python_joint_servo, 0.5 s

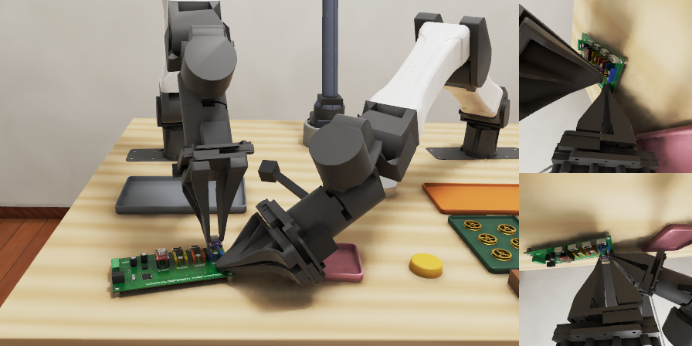R joints 9 7 121 14 89 -2, 451 -233 42, 60 12 -79, -20 98 -1, 14. L joints 41 65 53 10 63 69, 480 -219 19, 23 -81 -54, -12 53 -84, 1. Camera 1031 -228 361, -92 8 -38, 8 100 2
right.servo_j([0.165, 0.127, 2.110, 0.252, 1.552, -0.034])
right.gripper.move(0.014)
left.servo_j([0.719, 1.127, 0.931, 0.166, 1.097, 1.202])
left.gripper.move(0.001)

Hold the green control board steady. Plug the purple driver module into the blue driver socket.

right.servo_j([0.171, 0.131, 2.124, 0.230, 1.558, -0.030])
right.gripper.move(0.010)
left.servo_j([0.719, 1.128, 0.930, 0.164, 1.101, 1.202])
left.gripper.move(0.002)
